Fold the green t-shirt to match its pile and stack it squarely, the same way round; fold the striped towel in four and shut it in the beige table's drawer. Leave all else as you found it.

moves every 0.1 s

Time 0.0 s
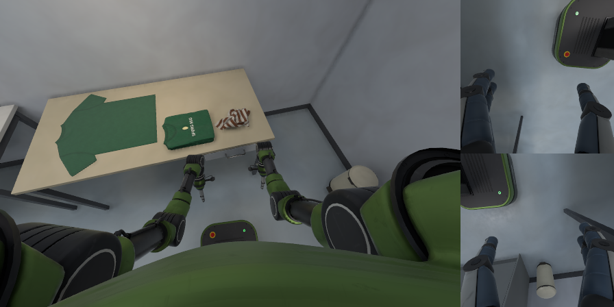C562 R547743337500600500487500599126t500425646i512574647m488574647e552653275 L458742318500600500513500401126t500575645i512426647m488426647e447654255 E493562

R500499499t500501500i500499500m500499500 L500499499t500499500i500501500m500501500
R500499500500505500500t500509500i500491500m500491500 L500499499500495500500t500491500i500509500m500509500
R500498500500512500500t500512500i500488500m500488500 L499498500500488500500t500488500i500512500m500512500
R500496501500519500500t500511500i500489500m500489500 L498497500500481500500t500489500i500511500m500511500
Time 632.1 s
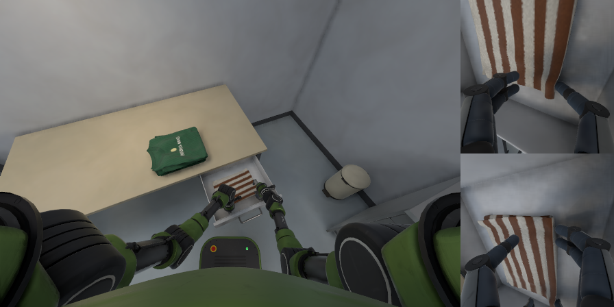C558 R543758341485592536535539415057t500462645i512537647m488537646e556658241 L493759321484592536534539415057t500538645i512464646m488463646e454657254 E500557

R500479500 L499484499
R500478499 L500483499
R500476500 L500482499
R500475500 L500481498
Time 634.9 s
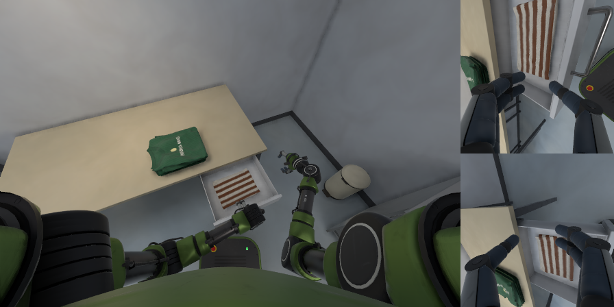C558 R577708365482589543533546418057t500462645i512537647m488537646e558658247 L516723301476577560529564429037t500527645i512473647m488473647e447658243 E500557

R524490516502501500500 L519504484508500503500t500496499i500504499m500504499
R524491515502501500500 L518504485508500503500t500501500i500501500m500501500
R522491514 L518505486507500502500
R522492513 L517505486506500502500
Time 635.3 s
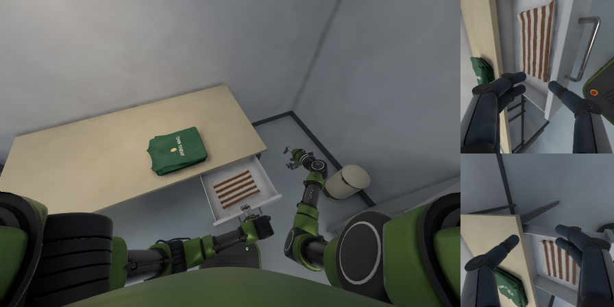C558 R585706370482588545532548419057t500462645i512537647m488537646e561657254 L522725296473570566526571435035t500527645i512474646m488474646e451658244 E500557

R521492513501500500500 L516506487505500502500
R520492513 L515506488504500501500
R519493512501500500500 L514506489504500501500
R517493511501500500500 L513505489
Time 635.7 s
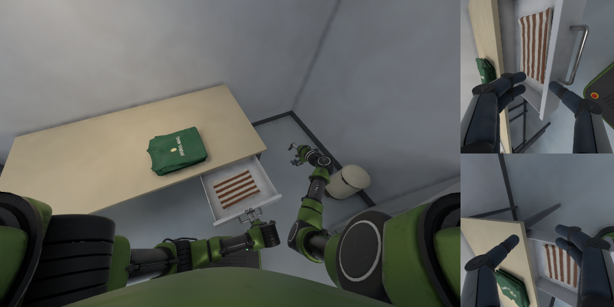C558 R592704375482587545532549419057t500462645i512537647m488537646e565656259 L527727292472566570525575439036t500527645i512474646m488474646e456657245 E500557

R516494510 L513505490502501501500
R515494510501500500500 L512505491
R514495509 L511505492501500500500
R512495508 L510504493501500500500
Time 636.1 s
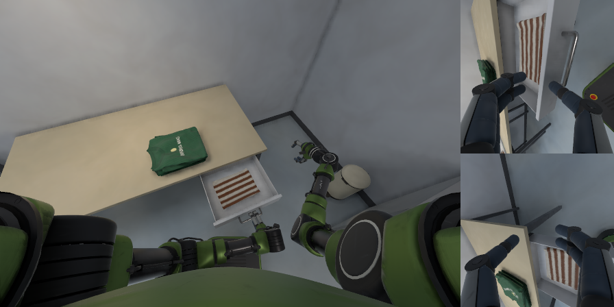C558 R597702378482587546532550419057t500462645i512537647m488537646e568654264 L531728290472565571524576440036t500527645i512474646m488474646e460657245 E500557

hold
R503497502 L502501497
hold
hold
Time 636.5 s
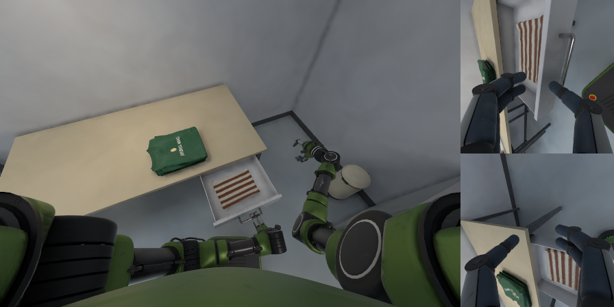C558 R599702379482587546532550419057t500462645i512537647m488537646e570654266 L532729289471564571524577440036t500527645i512474646m488474646e462656245 E500557

hold
hold
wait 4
R498501499 L499501499
R498506499e500507501 L499507499e500507500
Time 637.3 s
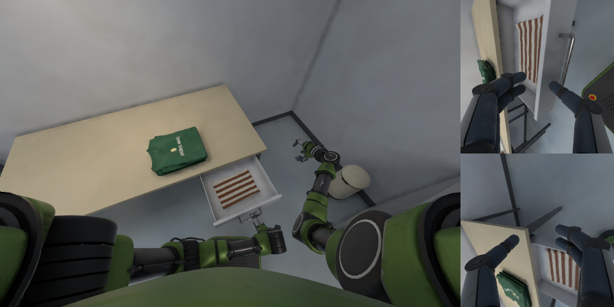C558 R599702379482587546532550419057t500462645i512537647m488537646e570654266 L532729289471564571524577440036t500527645i512474646m488474646e462656245 E500557

R499515499e500516501 L500515499e501516500
R499524499e500524501 L500525499e501524500
R499531499e501527501 L500531499e502527500
R499532500e501527501 L499533499e502527500
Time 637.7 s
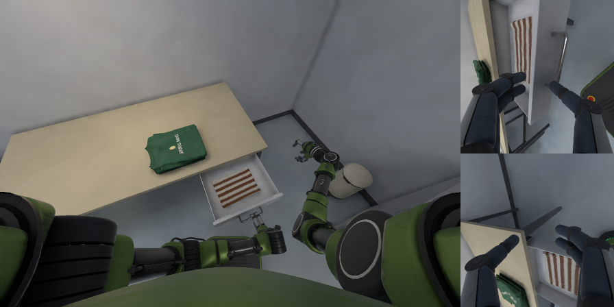C558 R599703379482587546532550419057t500462645i512537647m488537646e570653266 L533730289471564571524577440036t500527645i512474646m488474646e463655245 E500557

R499529500e501527501 L499530499e501527500
R499527499e500527501 L499528499e500527500
R499524499e500527500 L499525499e499527500
R499525499e500527500 L499526499e499527500
